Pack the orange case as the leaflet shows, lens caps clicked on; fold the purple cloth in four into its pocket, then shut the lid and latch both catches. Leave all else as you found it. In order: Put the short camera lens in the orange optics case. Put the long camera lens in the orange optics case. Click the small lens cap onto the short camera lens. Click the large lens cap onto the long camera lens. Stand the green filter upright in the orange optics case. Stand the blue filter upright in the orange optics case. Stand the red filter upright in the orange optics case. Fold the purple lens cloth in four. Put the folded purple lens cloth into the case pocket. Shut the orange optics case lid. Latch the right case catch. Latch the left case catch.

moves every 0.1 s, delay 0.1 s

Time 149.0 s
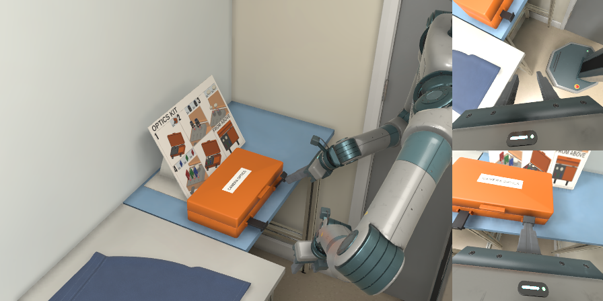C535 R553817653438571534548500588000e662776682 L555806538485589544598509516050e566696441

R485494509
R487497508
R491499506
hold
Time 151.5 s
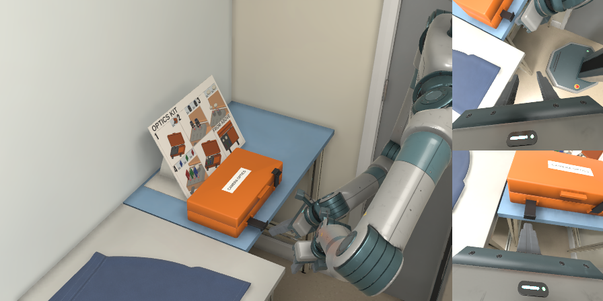C535 R537831602438570535549499587000e640781638 L555806538485589543598509516050e566696441

R490491506
R494481504
R495474504
R493471506
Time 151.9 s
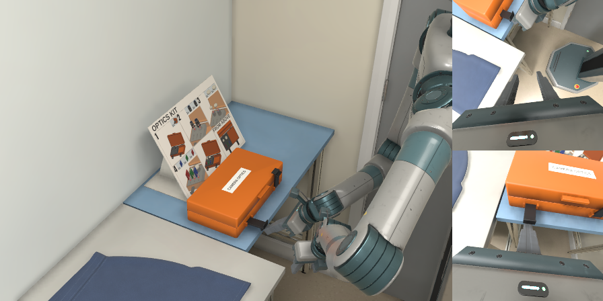C535 R533830604438571535549500587000e637780639 L555806538485589544598509516050e566696441

R489471508
R486473510e485497505
R483476511
R481479512
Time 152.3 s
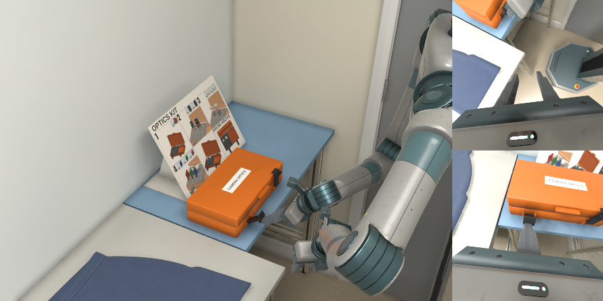C535 R531821605438571534549500587000e635780639 L555806538485589544598509517050e566696441

R482485512
R483490512
R485494510
R488497509
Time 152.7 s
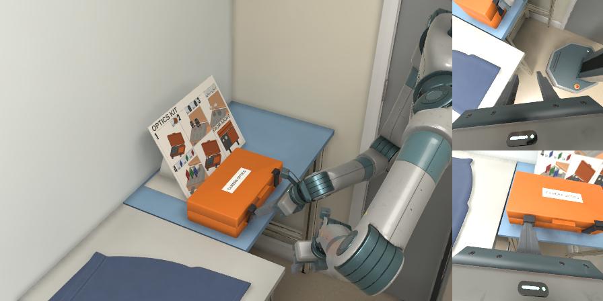C535 R525816609438570535549500587000e630779641 L555806538485589544598509516050e566696441

R492499507
hold
hold
hold
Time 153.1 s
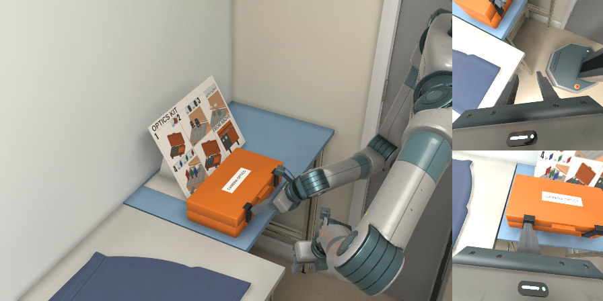C535 R523815610438571534548500587000e629778641 L555806538485589544598509517050e566696441

hold
R513494496500500500510
R529487490500500501525e517505497
R547477494500500500500e529507502
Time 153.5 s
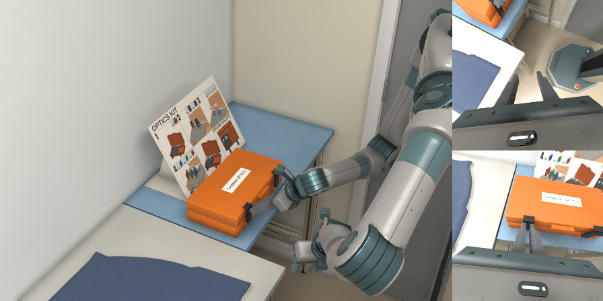C535 R523814610438571534549500587023e629778641 L555806538485589544598509516050e566696441

R555467506500500501517e534508511
R558462519e536507519
R558459527500500500518e536506524
R557459531e537505522
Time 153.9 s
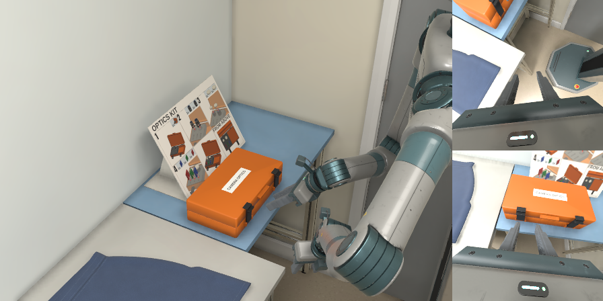C535 R539805611438571534548500588056e638781644 L555806538485589544598509516050e566696441

R553461531e543504510
R540471523501501500500e536503501
R524482514e523501495
hold
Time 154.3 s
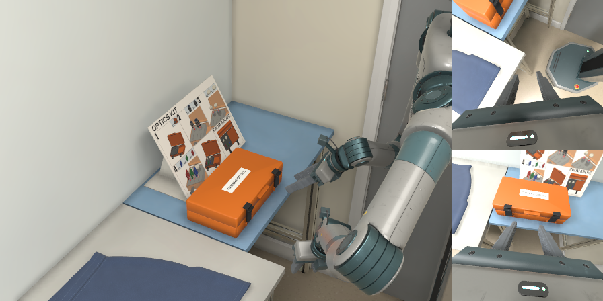C535 R554794619438571533548501588060e651782650 L555806539485589544598509516050e566696441

hold
hold
hold
hold
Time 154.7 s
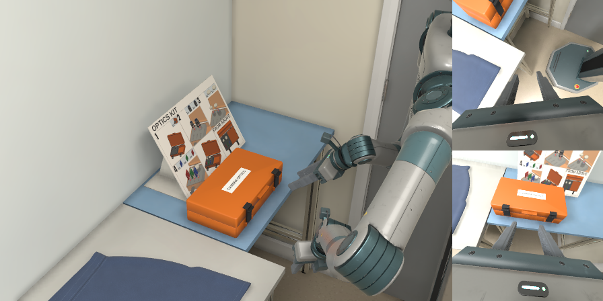C535 R555793620438571535549500587060e654782649 L555806538485589544598509517050e566696441

hold
hold
hold
hold
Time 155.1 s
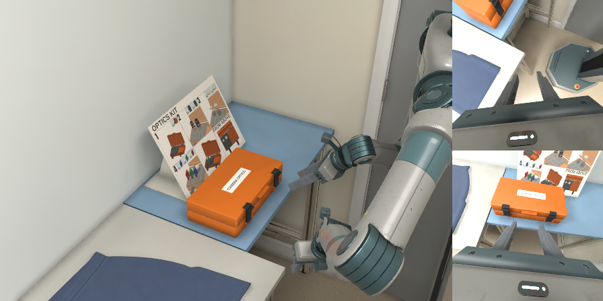C535 R555793620438571535549500587060e654782648 L555806538485589544598509516050e566696441

hold
hold
hold
hold
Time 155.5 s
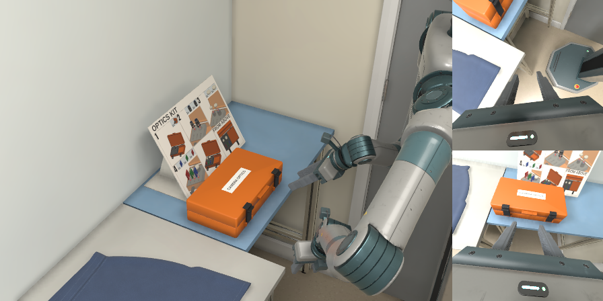C535 R555793620438571535549500587060e654782648 L555806538485589544598509517050e566696441

done
